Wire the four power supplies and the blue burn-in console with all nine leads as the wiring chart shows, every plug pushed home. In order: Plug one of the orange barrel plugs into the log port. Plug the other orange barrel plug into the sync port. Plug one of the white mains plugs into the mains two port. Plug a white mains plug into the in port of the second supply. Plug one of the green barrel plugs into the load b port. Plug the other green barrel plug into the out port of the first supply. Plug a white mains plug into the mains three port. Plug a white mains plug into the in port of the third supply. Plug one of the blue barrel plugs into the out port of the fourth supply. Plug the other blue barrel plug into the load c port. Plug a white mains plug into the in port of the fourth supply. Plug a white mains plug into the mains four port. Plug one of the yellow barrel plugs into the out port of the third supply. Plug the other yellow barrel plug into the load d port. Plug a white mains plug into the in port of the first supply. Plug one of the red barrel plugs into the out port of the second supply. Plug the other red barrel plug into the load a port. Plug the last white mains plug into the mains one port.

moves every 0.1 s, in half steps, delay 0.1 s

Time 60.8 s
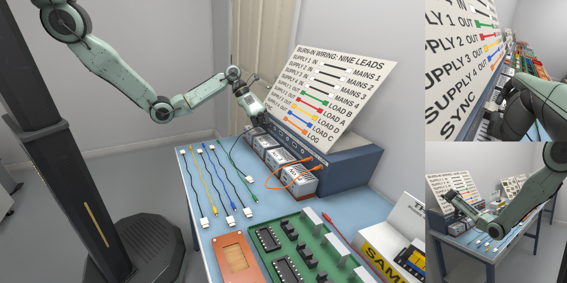C532 R553610454535593508527499404007t522537629i524574631m508554575r487551567e443586454

R507500502500504500500
R508498503500508500500
hold
hold
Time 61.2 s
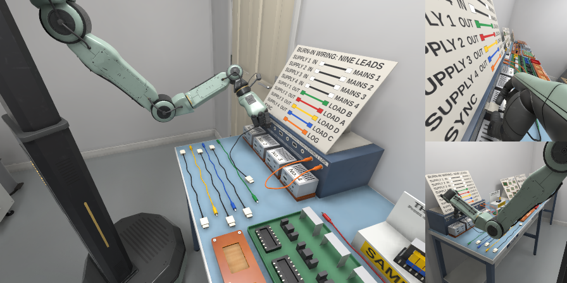C532 R554610454535593507523499403007t521537628i524574631m508554575r487551567e445584455

hold
R510500505500504500500
R515502508500508500500
R516502510500508500500
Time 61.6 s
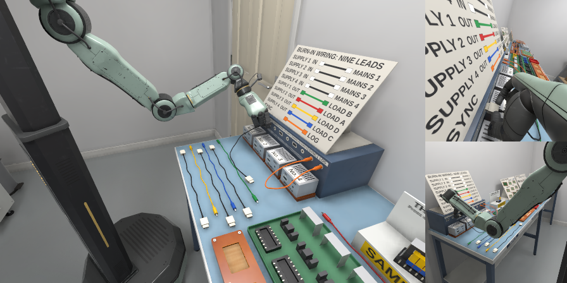C532 R555610454536593506521499402007t520538628i524574631m508554575r487551567e445584455

R516504510500506500500
R516502510
R515498508
R515500508500500500500
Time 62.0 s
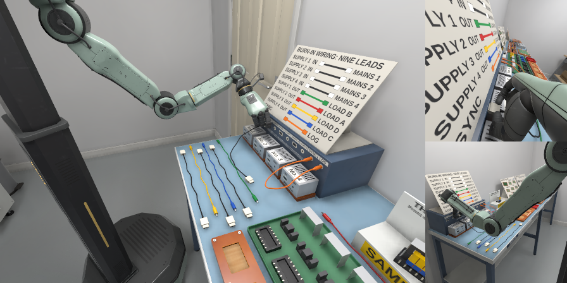C532 R556610454536593505517499401007t518538628i524574632m508554575r487551567e448582456

R515504508500502500500
R514504507
R514500507t508521490
R510500505500496500500
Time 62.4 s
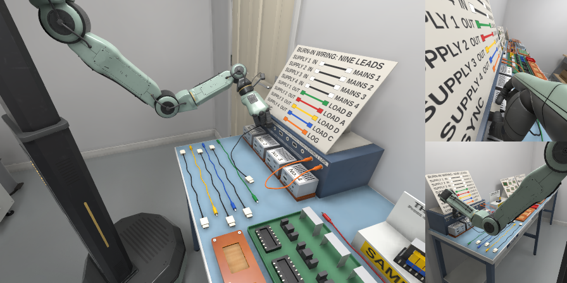C532 R557610455536593504516499401007t518538627i524574632m508554575r487551567e449581457

R507500502500494500500t507521489
hold
hold
R503500503t505517492i504482489
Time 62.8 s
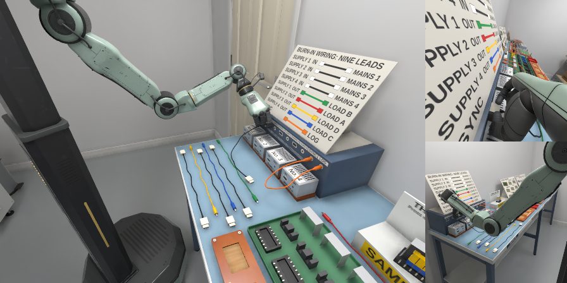C532 R557610455536593505518499402007t518538628i524574632m508554575r487551567e448582456

R498498501t501506498i501493497
R498498501t499500500i499500500
R500494500t499499500i499501500
R496482495500502503500t500499500i500501500
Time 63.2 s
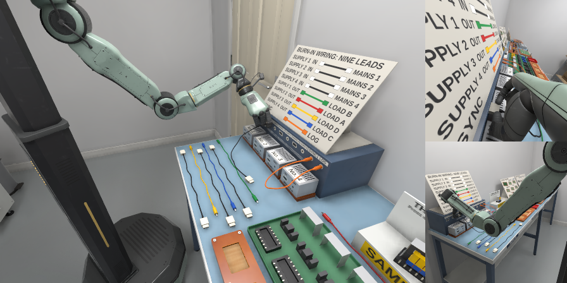C532 R557609455536593506518499402008t518538628i523575632m508554575r487551567e447582456

R491470489500506500500t500498499i500501499
R484472475500514500500t501496500i499504499m500499503r500499502
R478480459500522500500t502493501i499507499m500499507r500498506
R474486446500528500500t503494501m500500507r500499506
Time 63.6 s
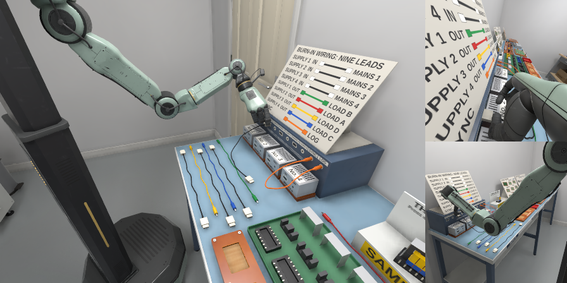C532 R554604450536593503510499401013t519534628i523578631m508553577r487551568e448582456

R471490438500534503500t503497501m500500507r500499507
R471492435500536503500m500500507r500499506
R472494434500536500500r500499505
R475500434498536501500m499500503
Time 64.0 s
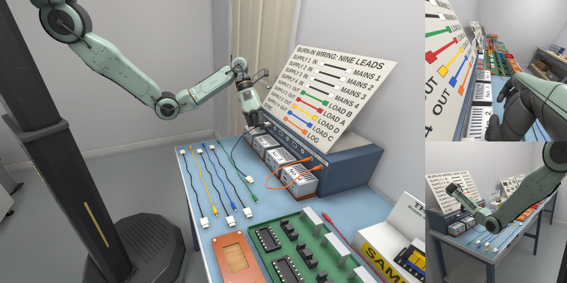C532 R547601436536593494485499401019t522530629i523583631m508553587r487549577e450581453

R481508432500536503500r500500502
R491518431501536502500m500500501
R500526432500538500500
R505532432498538501500
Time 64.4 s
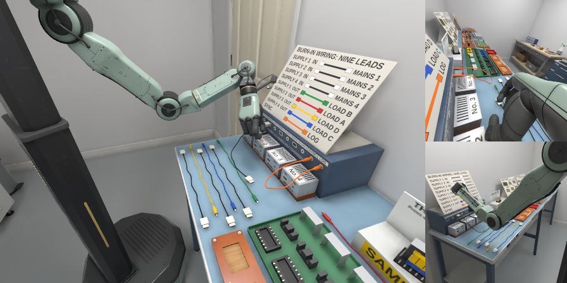C532 R544604420532593485458500409019t522530629i523583631m508552589r487549580e453579448

R507534431498536501500
R508534430500536500500
R506534434500536500500
R494536447500534500500
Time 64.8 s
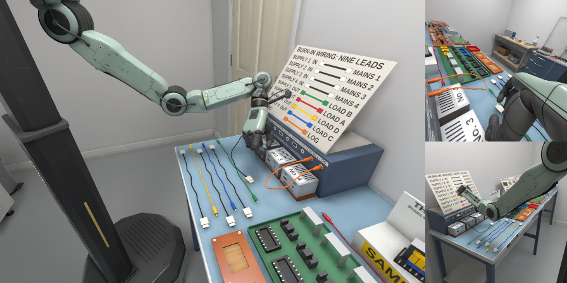C532 R545612404526593476434499425019t522530629i523583631m508553589r487549580e461572441

R481540466500534500500
R462546490500534500500
R450548509502532499500
R453550516503526500500
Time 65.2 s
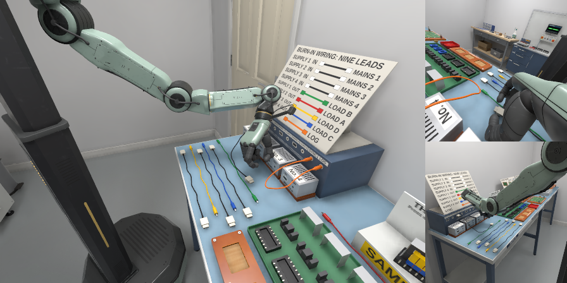C532 R539622399519593470416499445019t522530629i523583631m508553589r487549580e467566437

R465546514501518502500
R481528508
R494508502
hold
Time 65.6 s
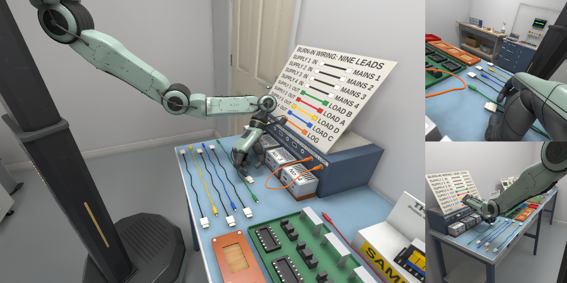C532 R533630401515594468411499455019t522530629i523583631m508553589r487549580e464569437

R500500500
hold
hold
R500498500
R500488500
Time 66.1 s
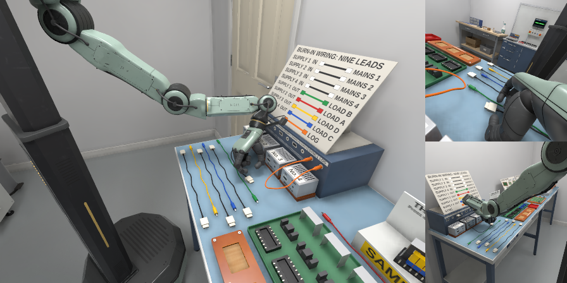C532 R533630401515594468411499455019t522530629i523583631m508553589r487549580e464568437

R500472500e500482500
R500462500e500464500
R500460500e500456500
R498470501e500462500
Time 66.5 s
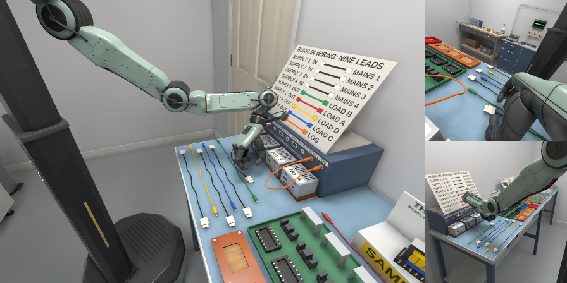C532 R533624401515594468411499455019t522530629i523583631m508553589r487549580e464565437

hold
R500498500
R500500500500502500500
hold
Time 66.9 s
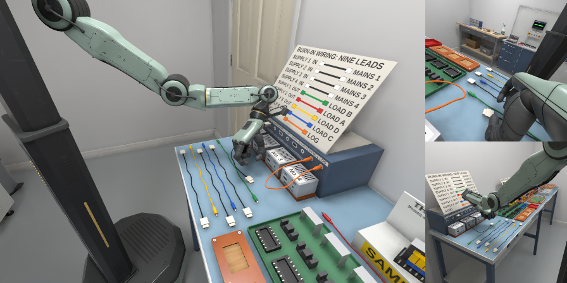C532 R533621401515594469411499455019t522530629i523583631m508553589r487549580e464560437

hold
R493516501500496500500t500502500i500498500
R486534502500494500500t500502499i500498499
R481542503499494498500t501505498i501495498m500500498r500500498
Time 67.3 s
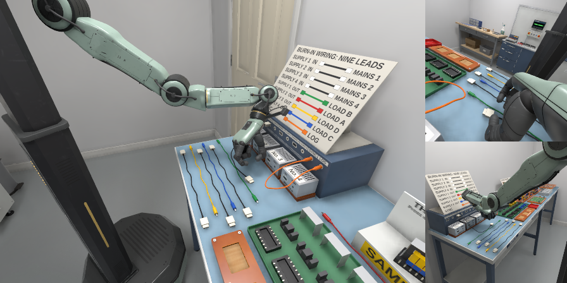C532 R532622401515594469411499454018t522530629i523582631m508553589r487549580e464561437

R484538503t500499500i500499500m500500501r500499500
R491524502500498500500t500502500i500497500m500500499r500500499
Rt500499501i500502501m500500501r500500501
hold
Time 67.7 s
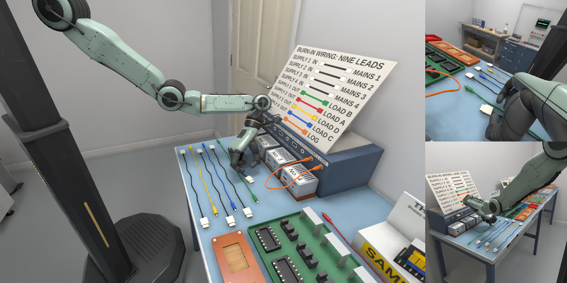C532 R529630402517593469412500452015t522532628i523579630m508552589r487548579e460565438

hold
R498510491
R498522483502498499500
R498528483
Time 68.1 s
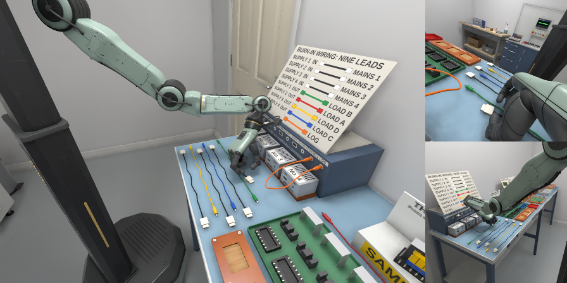C532 R529632400517594469413500451016t522532629i523581630m508552589r487548580e460565437

R498530489
R500524494
R499516498
R498508501
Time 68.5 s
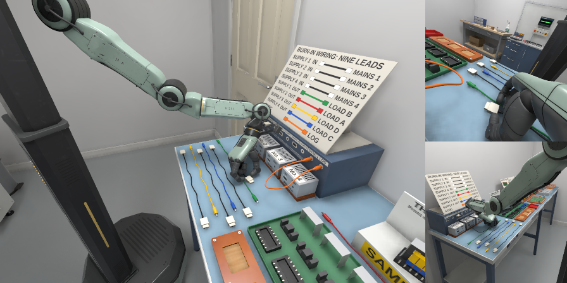C532 R529637398518594470413500451016t522532629i523581630m508552589r487548580e461564436

hold
R500502500
hold
Ri499500501
Rt500502500i500499501
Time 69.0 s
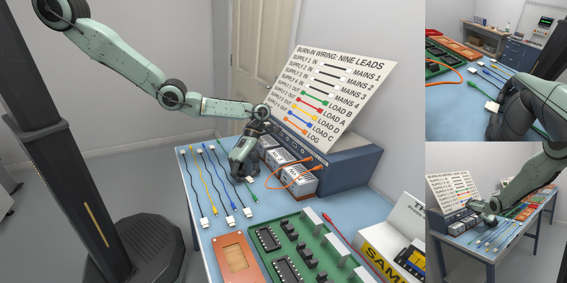C532 R529638398517594470413500451015t522532629i523581630m508552589r487548580e461564436

Rt500505500i500496500
Ri501495500
Ri501495500
Ri500496501
Rt500501499i500497499
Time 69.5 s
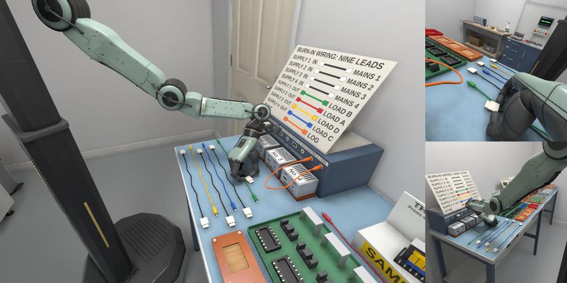C532 R529638398517594470413500451009t522536629i524576630m508552589r487548580e461564436

Rt501512494i502488494m500500497r500500497
Rt502521490i504480489m500500496r500500496
R500498500t502522489i504479488m500500496
R500484503500498500500t503522489i504478488m500500496r500500497
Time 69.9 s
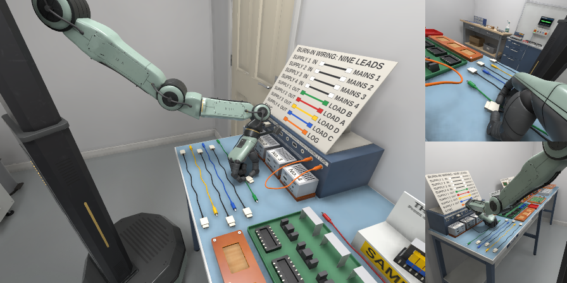C532 R529638398517594470413500451007t522537628i524574630m508553587r487548577e461564436

R500466506500494500500t503523489m500500496r500500497
R500456513500486500500m500500496r500500497
R497452518500478500500m500500496r500501497
R498452525499472498500t503522488m500500496r500501497
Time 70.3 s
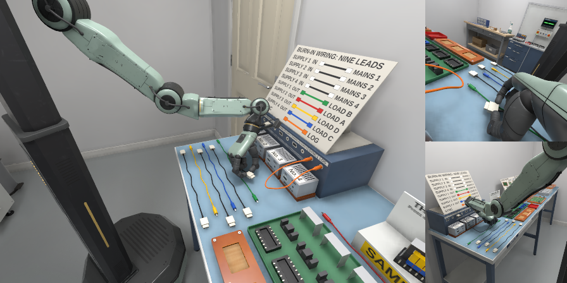C532 R529632400519594471416501446006t522538628i526574631m508553582r487548573e457568437

R498454528497468500500
R496456530498464501500m500501497r500501497
R498456531500464500500
R499460533500464500500
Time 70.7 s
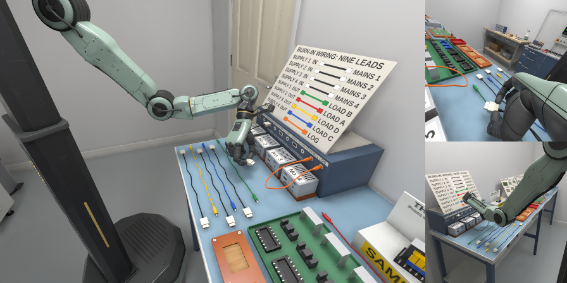C532 R529621406526594477432501427007t522538628i526574631m508553577r487550570e447576440

R499464535497464500500r500502499
R498472538497466500500
R498480541500466500500
R498488541500464500500
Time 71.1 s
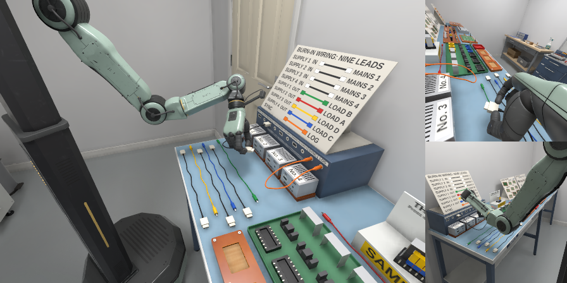C532 R529613414531594484454500411007t522538628i526574631m508554576r487552568e438581443

R500492540500464500500
R500500540500464500500
R501510538500464500500
R504522536502466499500
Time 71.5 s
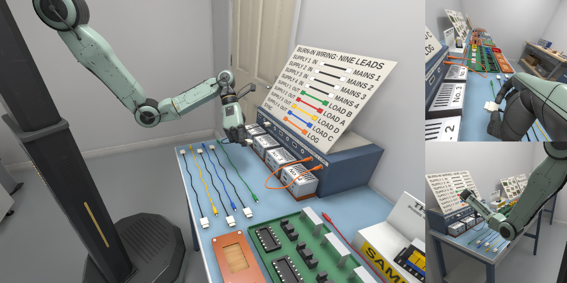C532 R529612423534594493480500402007t522538628i526574631m508554576r487552568e431585445

R507528533502466499500
R506530532499464498500
R506534532499466498500
R508536530502470499500
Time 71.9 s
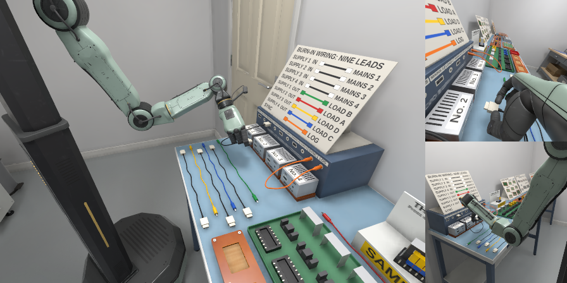C532 R530617431535594502507500400007t522538628i526574631m508554576r487552568e423589444

R511536525502472499500
R510540518502480499500
R512538511502490499500
R507522505
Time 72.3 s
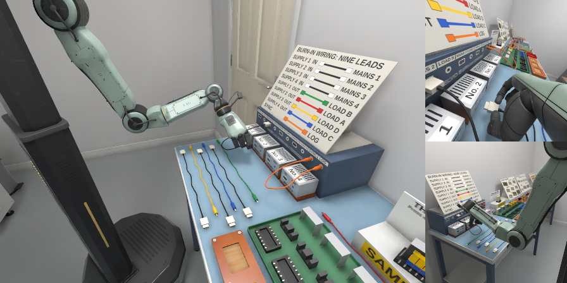C532 R532626438534594510527500404007t522538628i526574631m508554576r487552568e418591443

R501506502
R500500500500500500500
hold
hold
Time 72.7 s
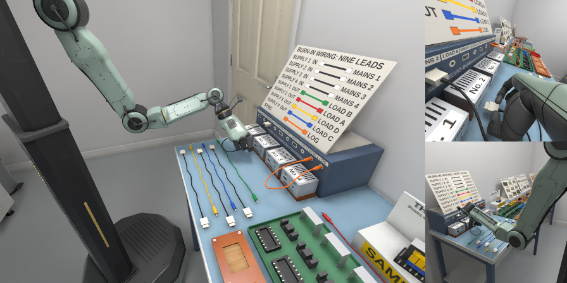C532 R533629438534594510529500404007t522538628i526574631m508554576r487552568e418591443

R504500502500506500500
R508500503498512501500
R511500507498512501500
R511500507498512501500
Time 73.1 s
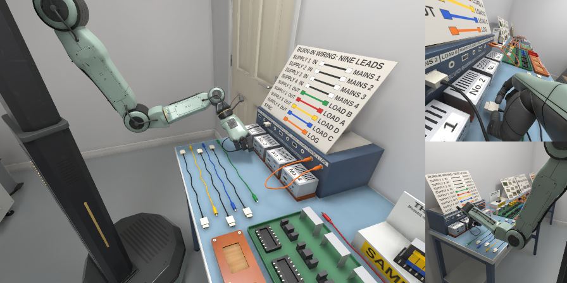C532 R534629438534594509524500403007t522538628i526574631m508554576r487552568e420590444

R511500504
R511500504
R510500502
R507498502
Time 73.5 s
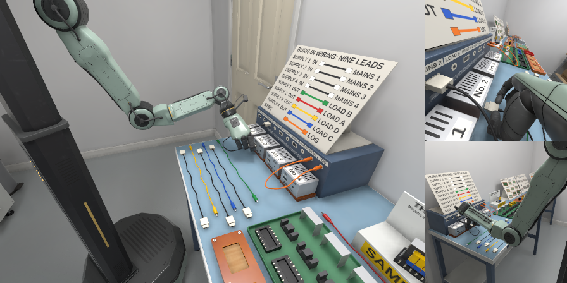C532 R537629439533594506519499402007t522538628i526574631m508554576r487552568e425588446

R507498502500504500500
R508498503500506500500
R508498503
Rt504523488i503476486
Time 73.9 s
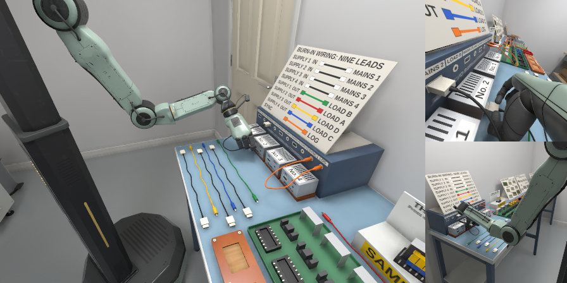C532 R538629440533594505517499401007t521538628i526574631m508554576r487552568e427587446

hold
hold
R510502505500502500500
R515504508500506500500
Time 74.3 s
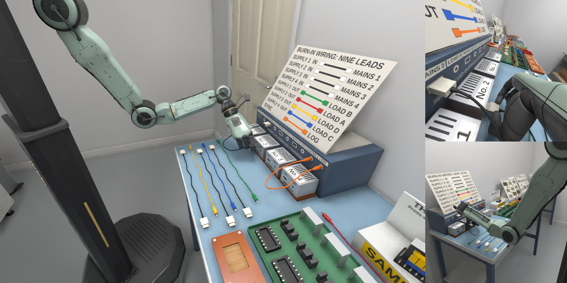C532 R538629440533594505517499401007t520538628i524575631m508554576r487552568e427587447

R518504508500506500500
R518504508500504500500
R516500507
R516498507
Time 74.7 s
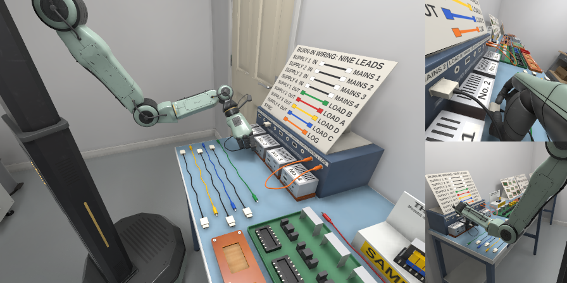C532 R539629440534594503512499401006t518539628i524575632m508554576r487552568e429586448

R516500507
R518502508502500499500
R516502507
hold
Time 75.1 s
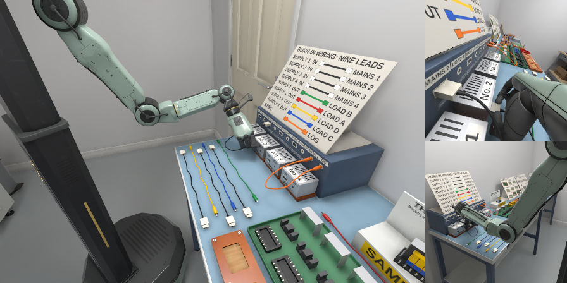C532 R540629441534594503512499401006t518539628i524575632m508554576r487552568e430585448

R512500505500498500500
R508500503500496500500
R507500502
hold
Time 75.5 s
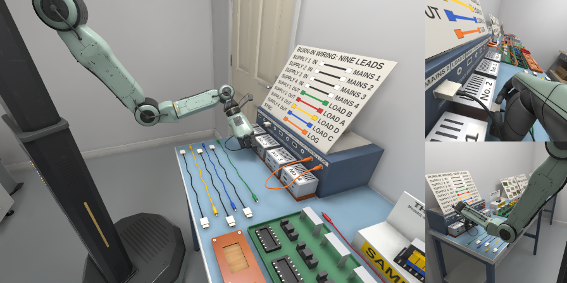C532 R540629441534594504513500401006t518539628i524575632m508554576r487552568e430586448

hold
R504500502t507520490i504478487m500500501r500499501
R500498500t506511495i502488492m500499506r500498505
R499498498t505499500i500500497m500501509r500499507
R497496500t504494502i499505499m500499511r500498509
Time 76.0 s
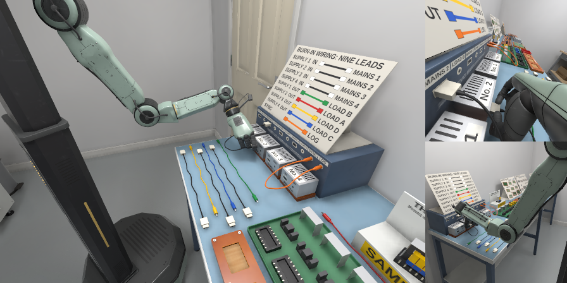C532 R540629441534594504513500401006t518539628i524575632m508553578r487551569e429586448

R490484498t504494502i499505500m500500507r500498507
R479474494t502495500i499505500m500499504
R467466492500494500500t500499499i500501500
R458462491500486500500r500500501
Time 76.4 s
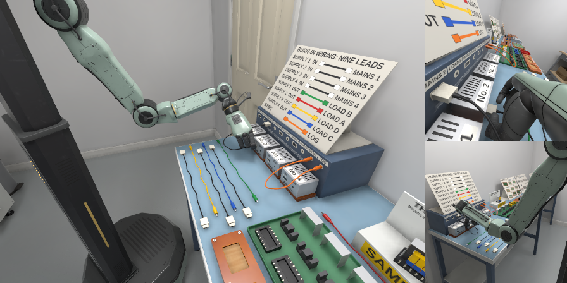C532 R538625440534594504513500401015t523532629i523580630m508553589r487548579e427587447

R458458494498478501500
R463456500500470500500
R466458503500466500500
R467460505500466500500
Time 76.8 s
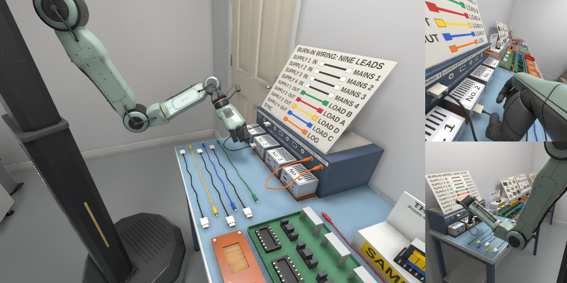C532 R529616439533594510530499404014t522533628i523580630m508552589r487548580e417591444

R470462505500466500500
R471468506500464500500
R472480511500464500500
R476492512503464500500
